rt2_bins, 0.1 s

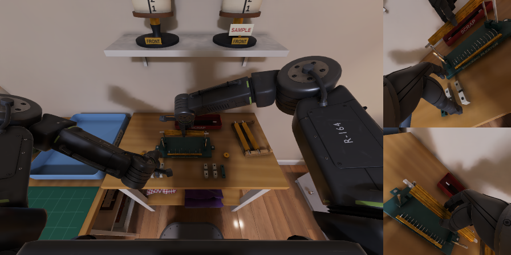R 501 37 125, -25 0 -97, 97 0 -25, 17, tips 12 26 104, 20 55 105, 5 55 105, -9 36 47, -18 35 43. L 368 142 70, 0 0 -100, -100 -10 0, 74, tips 13 4 104, 20 -82 106, 5 -83 106, -8 -34 56, -18 -33 50. Base. Head 0 49. Camera 133 1 587, 66 0 -75, 0 -100 0

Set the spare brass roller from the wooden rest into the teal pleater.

0 128 129 117 128 128 128 250 128 128 128 128 128 128 128 128 128 128 128 128 128 128 128 128 128 128 128 128 128 21 128 128 128 128 128 128 128 128 128 128 128 128 128 128 128 128 128 128 128 128
